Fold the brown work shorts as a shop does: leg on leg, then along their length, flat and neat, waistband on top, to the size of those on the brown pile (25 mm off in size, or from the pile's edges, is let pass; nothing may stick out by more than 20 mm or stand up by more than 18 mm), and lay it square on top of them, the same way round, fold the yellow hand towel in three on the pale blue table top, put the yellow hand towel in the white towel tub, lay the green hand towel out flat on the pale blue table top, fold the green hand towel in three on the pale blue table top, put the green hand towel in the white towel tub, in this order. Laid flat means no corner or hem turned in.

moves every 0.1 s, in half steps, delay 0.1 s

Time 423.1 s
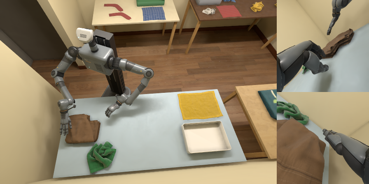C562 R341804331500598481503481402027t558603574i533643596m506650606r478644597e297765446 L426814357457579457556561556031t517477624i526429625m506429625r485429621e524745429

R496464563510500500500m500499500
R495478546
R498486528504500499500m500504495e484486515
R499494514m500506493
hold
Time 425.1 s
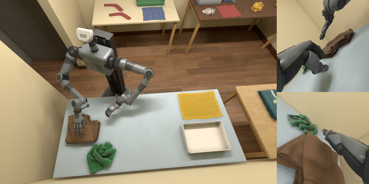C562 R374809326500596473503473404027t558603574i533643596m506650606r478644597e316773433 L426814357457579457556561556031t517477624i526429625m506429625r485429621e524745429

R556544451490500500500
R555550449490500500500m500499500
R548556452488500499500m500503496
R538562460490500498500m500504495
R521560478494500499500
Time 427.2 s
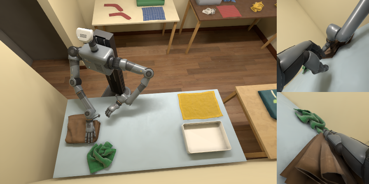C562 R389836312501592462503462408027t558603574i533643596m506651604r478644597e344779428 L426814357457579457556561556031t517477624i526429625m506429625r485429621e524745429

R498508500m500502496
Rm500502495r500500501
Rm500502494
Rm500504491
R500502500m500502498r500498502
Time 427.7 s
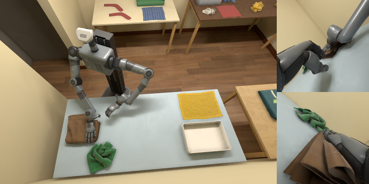C562 R389837312500592462503462408028t558603574i533643596m506652601r478646595e345779428 L426814357457579457556561556031t517477624i526429625m506429625r485429621e524745429

R500502500m500502500r500498502
Rt501500500m500501501
Rm500498503r500498502
R500502500502500499500
R500502502504500499500r500498502
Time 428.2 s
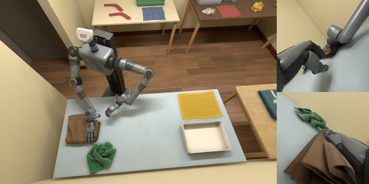C562 R389838312501592462503462408029t559603574i533643596m506654600r478645596e345779428 L426814357457579457556561556031t517477624i526429625m506429625r485429621e524745429

R499500504508500500500
R499500506510500500500t499501500i500500501r500497502
R498500508513500499500
R500500508513500499500r500497503
R501500506510500500500i500500499r500497504
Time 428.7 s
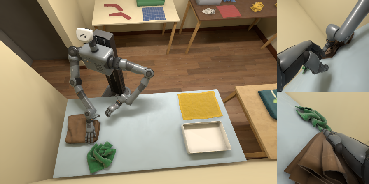C562 R389837313501595469503469405029t559603574i533644596m506653601r478644596e343778427 L426814357457579457556561556031t517477624i526429625m506429625r485429621e524745429

R501502504508500500500
R499504504506500499500
hold
R500504502
Ri500501498
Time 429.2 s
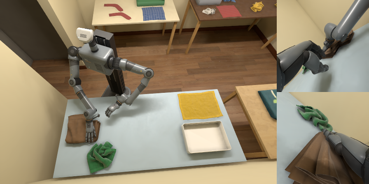C562 R389837314501596474503474404028t558603574i533643597m506653601r478645596e343777426 L426814357457579457556561556031t517477624i526429625m506429625r485429621e524745429

Ri500501497m500500501r500497504
Ri500501497r500497505
Ri500501496
R500502502
R500496502i500501496m500499500
R500488500i500499499
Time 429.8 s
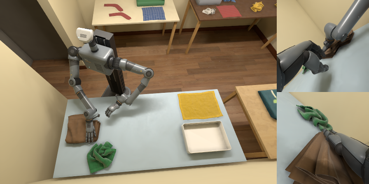C562 R389836314501596474503474404029t558603574i534644593m506653601r478645597e343777426 L426814357457579457556561556031t517477624i526429625m506429625r485429621e524745429

R498476500i500498502m500499500
R496470501i500498504r500497503
R496470501502500500500r500498501
R488480499i500499503m500501500r500500499
R474490498r500503497
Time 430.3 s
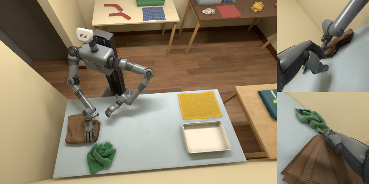C562 R387830314501597475503475403028t558603574i533642596m506653601r478641600e339776426 L426814357457579457556561556031t517477624i526429625m506429625r485429621e524745429

R462496497i500501500r500503497e470494503
R451498497e466494504
R449498497e468496505
R457500498
R470506497
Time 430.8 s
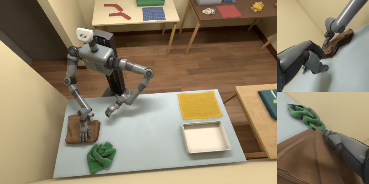C562 R375830314501597475503475403028t558603574i533643596m506653601r478644597e331775427 L426814357457579457556561556031t517477624i526429625m506429625r485429621e524745429

R484516498
R494526501
R498534501
R498532501
R498524501
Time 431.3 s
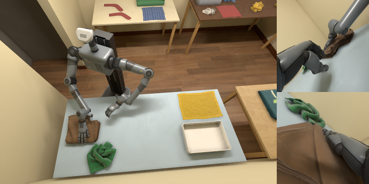C562 R373836314501597474503474403029t558603574i533644596m506654600r478645596e333777428 L426814357457579457556561556031t517477624i526429625m506429625r485429621e524745429

R500516500
R498512501502502499500m500497502
R498510501i500498501m500497503
Rm500497503r500498502
Ri500497502m500497503
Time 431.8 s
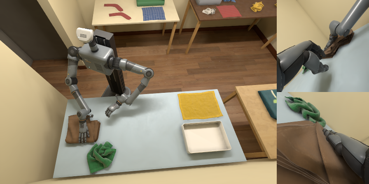C562 R373837313501596474503474404029t558603574i533644595m506654600r478645596e334778428 L426814358457579457556561556031t517477624i526429625m506429625r485429621e524745429

Rr500498503
Ri500498503m500497503r500498503
R498506501i500497503m500498503r500497503
R498502501i500498503
R496492501504500501500m500498503
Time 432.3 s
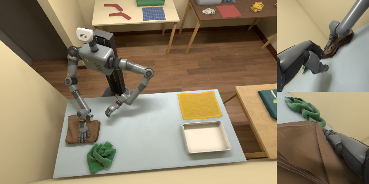C562 R373836313501596474503474404028t558603574i533642596m506653601r478644597e333777428 L426814358457579457556561556031t517477624i526429625m506429625r485429621e524745429

R496480501m500498503r500498502
R496474499
R494474499504500501500
R484480498i500501500m500500499r500501499
R472488498i500501499m500501498
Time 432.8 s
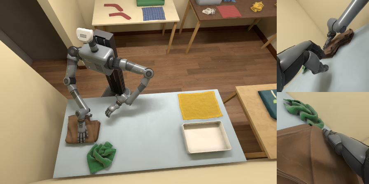C562 R371831313501597476503476403027t558603574i533642598m506651604r478643598e330775428 L426814357457579457556561556031t517477624i526429625m506429625r485429621e524745429

R462496497i500501499m500502498e475490502
R453498497r500501499e472490506
R451498499e474492506
R459500499e480494506
R471506500
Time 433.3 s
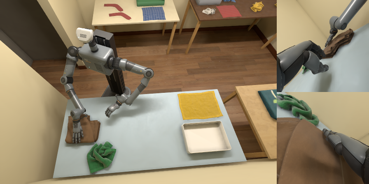C562 R360830313501597476503476403028t558603574i533643597m506653602r478644597e323773429 L426814357457579457556561556031t517477624i526429625m506429625r485429621e524745429

R484516498
R492526500
R496532501
R498532501
R498526501
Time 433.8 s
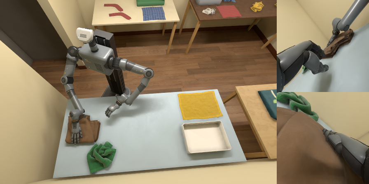C562 R358836312501597475503475403029t558603574i533643596m506654600r478645595e325775430 L426814358457579457556561556031t517477624i526429625m506429625r485429621e524745429

R498520501m500498502r500499502
Rr500498503
R498516501m500496503
Rm500496504
Ri500499501r500497504
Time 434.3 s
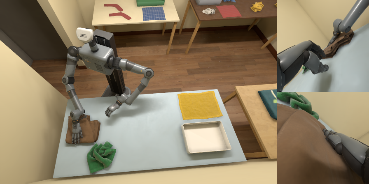C562 R357837312500597474503474404029t558603574i533644596m506653600r478646595e326776430 L426814358457579457556561556031t517477624i526429625m506429625r485429621e524745429

Ri500498501r500496504
hold
Rm500497504
Rr500496503
Ri500499502
Rm500497504r500497503
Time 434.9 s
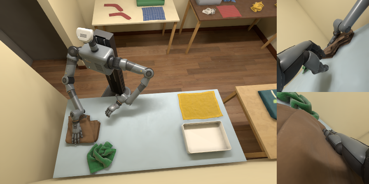C562 R358837312500597474503474404028t558603574i533643596m506653601r478644597e326776430 L426814358457579457556561556031t517477624i526429625m506429625r485429621e524745429

R498512501r500497504
hold
Rr500497504
hold
Rt500499501
Rr500498503
hold
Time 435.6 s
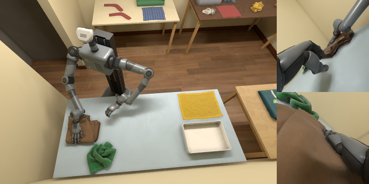C562 R357837312500597474503474404029t558603575i533643596m506653602r478644597e326776430 L426814358457579457556561556031t517477624i526429625m506429625r485429621e524745429

R498508501
R498500501t500501500
R498490501504502499500
R496482501m500498502
R496478501m500499501r500498501
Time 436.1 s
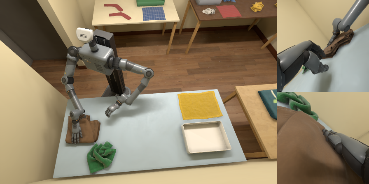C562 R357834312501597475503475403027t558603574i533642597m506651603r478643599e324775430 L426814357457579457556561556031t517477624i526429625m506429625r485429621e524745429

R492480500
R482488500i500501499m500501499r500500499
R467496501m500502498r500502498
R457498500m500502498r500502498e474488504
R457500500r500502498
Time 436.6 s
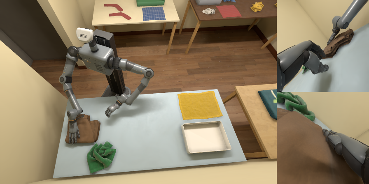C562 R351831312501597476503476403028t558603574i533643596m506653602r478643598e320773431 L426814357457579457556561556031t517477624i526429625m506429625r485429621e524745429

R461498501r500501499
R473502502
R483514502
R491526502
R496530501
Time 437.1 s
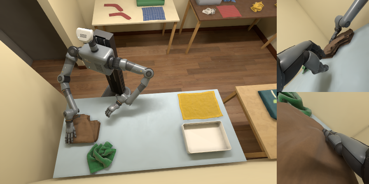C562 R344834313501597476503476403029t558603574i533643596m506653602r478644597e318772432 L426814357457579457556561556031t517477624i526429625m506429625r485429621e524745429

R498532501
R498528501t499501499i500499501
R498524501m500499501
R498520501i500497503
Ri500497504r500499502
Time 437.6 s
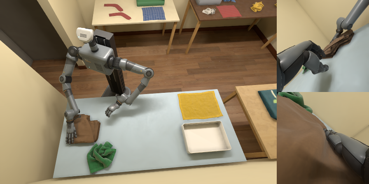C562 R344837313501596474503474404029t558604573i534645594m506654601r478645596e320774432 L426814358457579457556561556031t517477624i526429625m506429625r485429621e524745429

R498516501506502501500i499496504m500498501r500498502
Rt499500501i499496505r500498503
Rr500497503
Rt500499501i499496505m500499501
R497514503t501499501
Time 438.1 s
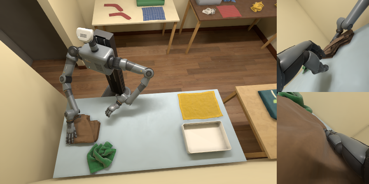C562 R344837312501596473502473404028t558603574i533644595m506652601r478644597e320775432 L426814358457579457556561556031t517477624i526429625m506429625r485429621e524745429

R497504503t499500501i499496505m500499502r500498502
R497490503508500502500
R498468501508500502500i499496505m500500501
R497446503508500502500t500500499
R498430510508500502500i500498502m500501499r500501500e462460497
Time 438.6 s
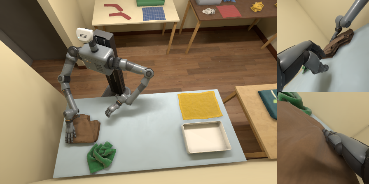C562 R343830313501597477503477403027t558603574i533640600m506652602r478643599e315771432 L426815357457579457556561556031t517477624i526429625m506429625r485429621e524745429

R498424516506500501500t500500499i500501498r500501499e459458501
R498428524506500501500i500503496r500501499
R497434532508500500500
R496436544508500500500i500502498r500499500
R495440556508500500500
